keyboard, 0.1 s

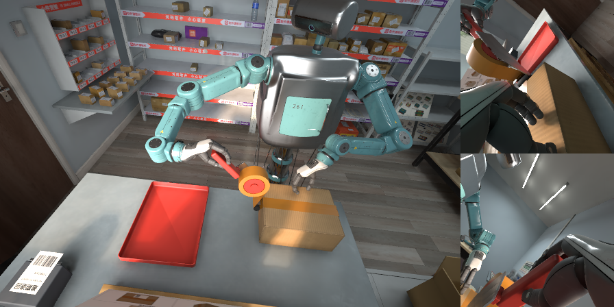R 12 483 511, 82 56 -14, 55 -83 -7, 17, tips 14 29 124, 21 60 125, 5 63 125. L 339 657 556, 3 96 -27, 97 4 25, 40, tips 15 -19 124, 21 -74 125, 4 -74 125. Base. Camera 797, 4 66 75, 100 -6 0

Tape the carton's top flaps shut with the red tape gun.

R> d2 f1 i1 x15 L> x16 thumb -1 -4 -1 index 0 2 0 middle 0 1 -1
